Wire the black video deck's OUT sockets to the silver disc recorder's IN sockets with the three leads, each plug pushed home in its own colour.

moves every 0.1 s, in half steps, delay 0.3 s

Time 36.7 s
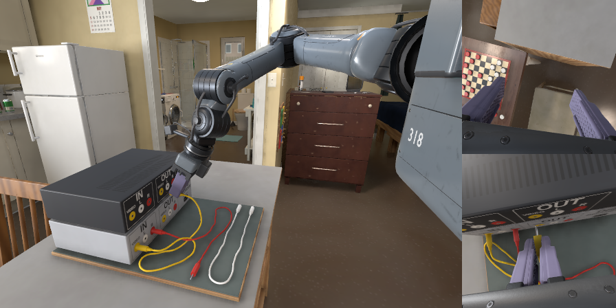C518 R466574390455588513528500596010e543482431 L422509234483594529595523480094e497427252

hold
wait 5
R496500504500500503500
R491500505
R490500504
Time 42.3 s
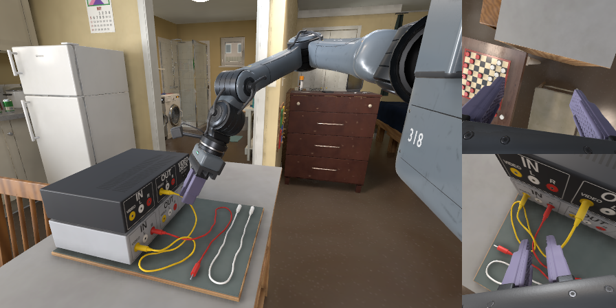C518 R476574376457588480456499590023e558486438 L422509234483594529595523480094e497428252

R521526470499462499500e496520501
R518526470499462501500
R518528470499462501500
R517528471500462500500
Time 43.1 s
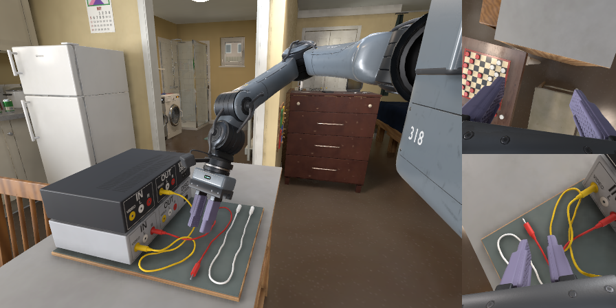C518 R484586363475588459414499551026e553491437 L422509234483594529595523480094e497427252

R498530477500474500500
R492528483500484500500
R491522490500492500500e475506488
R493514495e485502492
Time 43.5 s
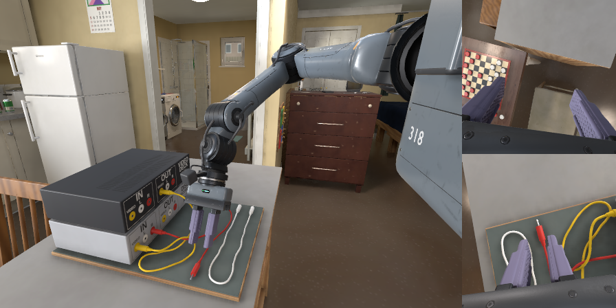C518 R485592358484588455405499531026e544493433 L422509234483594529595523480094e497427252

R496506498e493500495
hold
hold
hold
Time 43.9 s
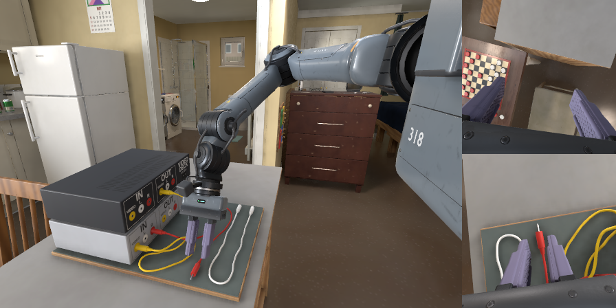C518 R483595357486588454404499528026e541494431 L422509234483594529595524480094e497427252

R497516494500498497494
R498530489500496497500
R498532489
R499524496
R500514500
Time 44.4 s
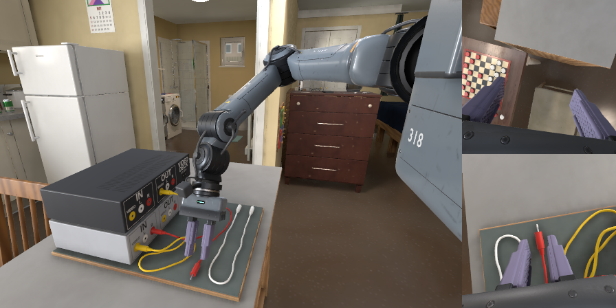C518 R483598355488588454403501526026e538496430 L422509234483594529595524480094e497428252

hold
hold
R500500500500500500480
hold
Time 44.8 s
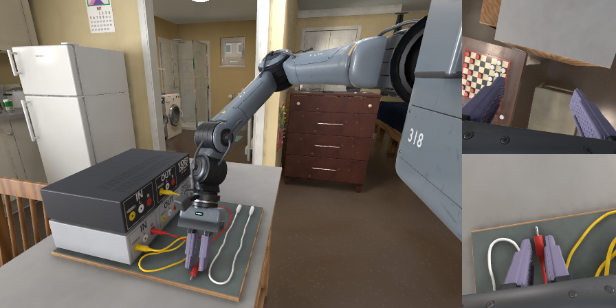C518 R483602355488588454403500526020e537498429 L422509234483594529595523480094e497428252

hold
hold
hold
hold
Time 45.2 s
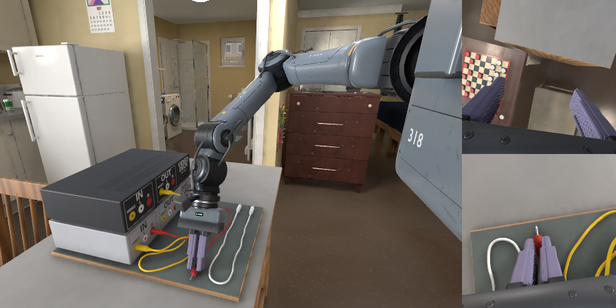C518 R483602355488588454403500526010e537498429 L422509234483594529595523480094e497428252

R500484500500506500500
R500468503500512500500
R500460508500522500500
R498458510500532500500
R499460514500536500500
R498460518500538500500
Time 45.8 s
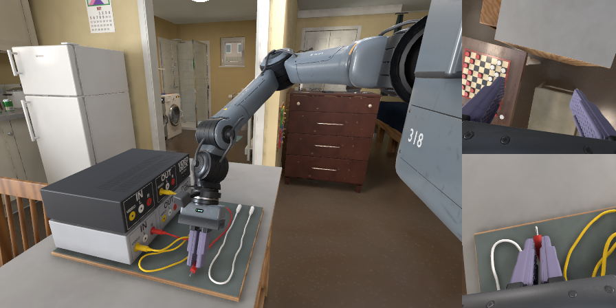C518 R483598355485588455405500532010e540496431 L422509234483594529595523480094e497428252

R498460524500538500500e532482514 Le499500499
R496462528500538500500
R494464532500538500500
R493466537501538499500
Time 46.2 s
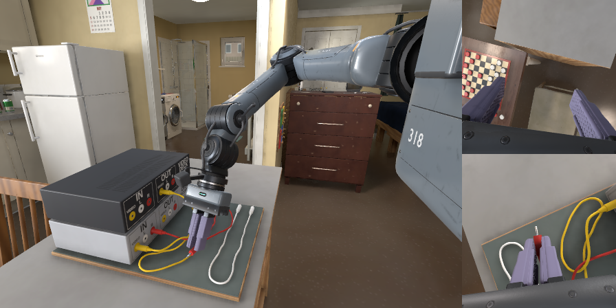C518 R482587360472588462420501560010e548493435 L422509234483594529595523480094e497428252

R493468539501538499500
R493468542501536501500
R493470545501536501500
R491472546500538500500
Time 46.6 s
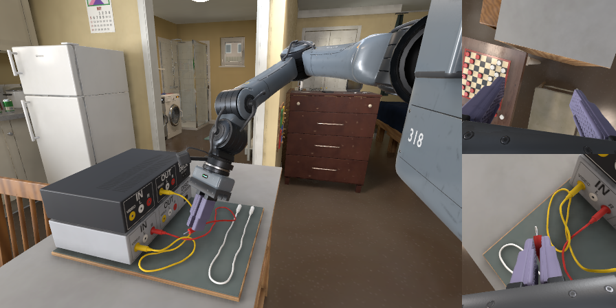C518 R481580367462588472441501581010e555490437 L422509234483594529595523480094e497428252

R488476549500538500500
R489478551501538499500e508484500
R489482551501538499500
R488486552500538500500
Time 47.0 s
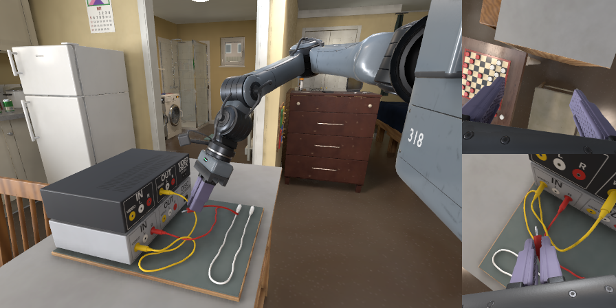C518 R479574376456588482463500593010e561489439 L422509234483594529595523480094e497428252

R488490555500538500500
R487492553501538499500
R487498550503538500500
R488504549501536501500
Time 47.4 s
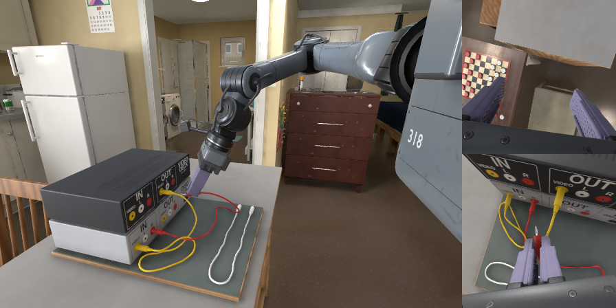C518 R477570388453588495491501600010e562487439 L422509234483594529595523480094e498428252

R488512549500532500500
R485516546500524500500
R483516535501514499500
R485516522e489496497
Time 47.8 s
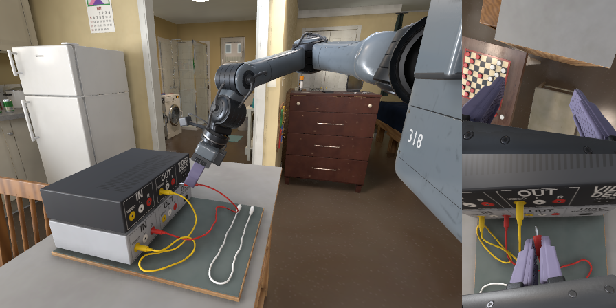C518 R474570399453588509519500598010e560487438 L422509234483594529595523480094e498428252

R488510511
R490502504
R494500503
R496500501
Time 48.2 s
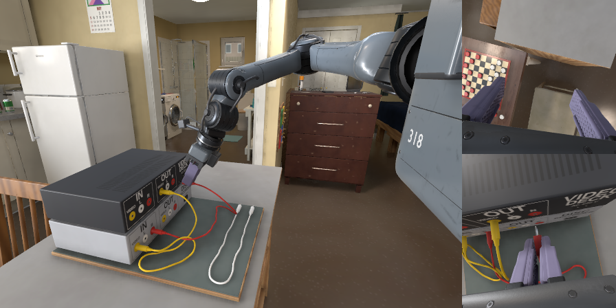C518 R471574406455588513528500596010e558487438 L422509234483594529595523480094e498428252

hold
hold
hold
R493498501499500501500
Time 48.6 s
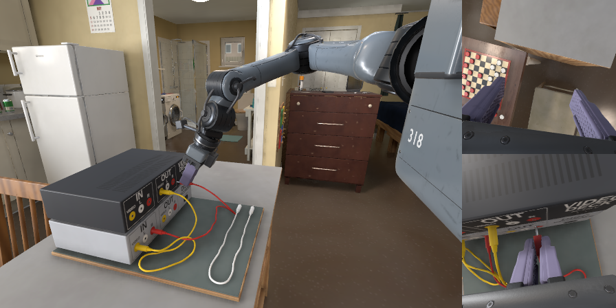C518 R470574406455588513528499596010e557487438 L422509234483594529595523480094e497428252

R489498502
R489500502
R493500501
R493500501501502501500
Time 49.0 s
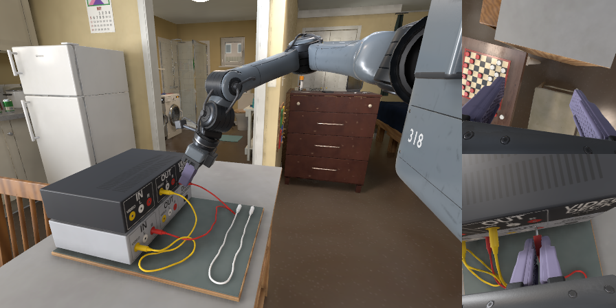C518 R468574407455588513528500596010e557487437 L422509234483594529595523480094e498428252

R491498502
R491498502
R490498504500500503500
hold
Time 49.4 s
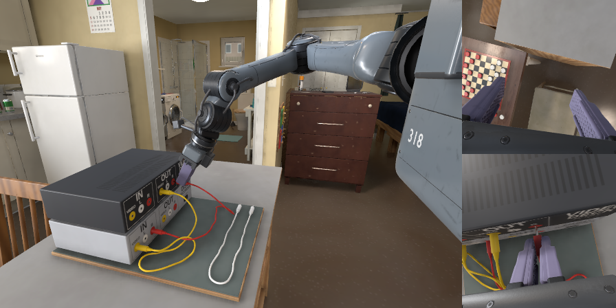C518 R467574407454588514529500596010e556487437 L422509234483594529595523480094e498428252

hold
R487496504
R481496506
R481494506501500504500
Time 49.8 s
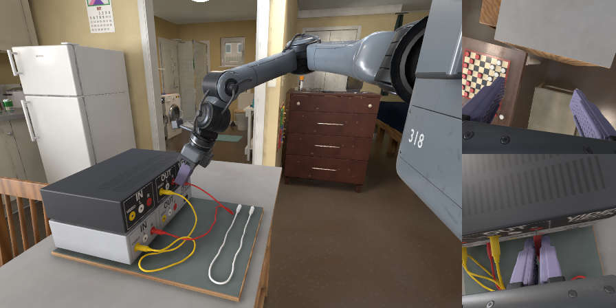C518 R466574407454588513528500596010e556487437 L422509234483594529595523480094e498428252

R480494508
R477492508503500506500
R476490509
R481492506
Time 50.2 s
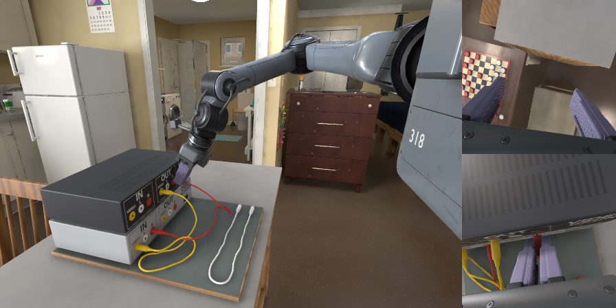C518 R464574408454588513528500596010e555487437 L423509234483594529595523480094e498428252

hold
R486494505
R491496502500502503500
R499498501
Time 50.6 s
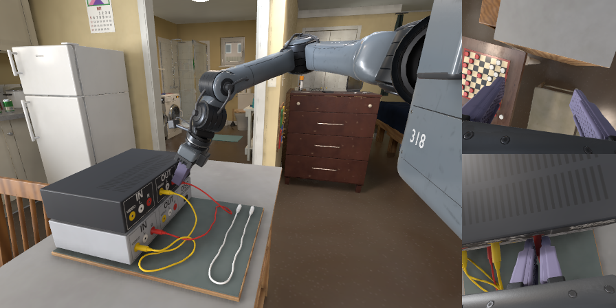C518 R464574408454588513528500596010e554487436 L423509234483594529595523480094e498428252

R503500500500500500500
hold
hold
hold
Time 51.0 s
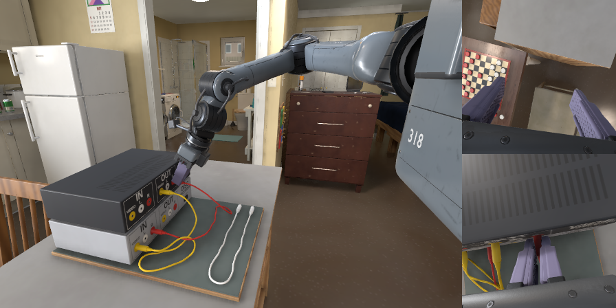C518 R464574408454588513528500596010e554487437 L422509234483594529595523480094e497428252

R503500500500500500513
hold
hold
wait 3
R504494499500504500500
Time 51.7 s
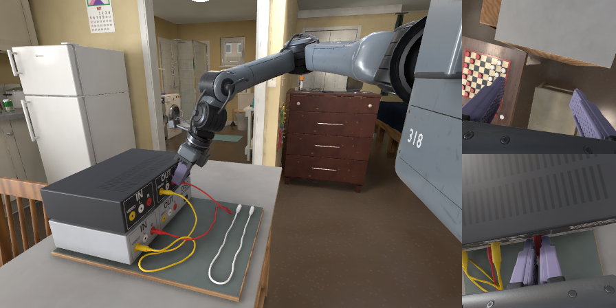C518 R464574408454588513528500596023e555487437 L422509234483594529595523480094e498428252

R510482499500508500500
R517478498500518500500
R524480500500528500500
R530488500500534500500
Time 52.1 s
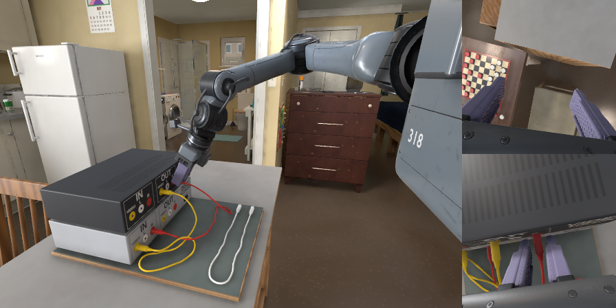C518 R465572408454588515531500595023e555486437 L422509234483594529595523480094e497428252

R534494501499538499500e481484491
R537500501500538497500
R540504502501538499500
R542510502500538500500
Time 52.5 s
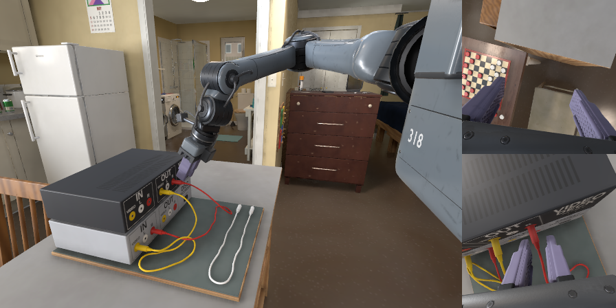C518 R471569408458588523550501587023e553484436 L422509234483594529595523480094e497428252

R542514502500538500500e475484488
R542516505501538499500e467476482
R542518505501538499500e468470480
R542522505500538500503e468480480
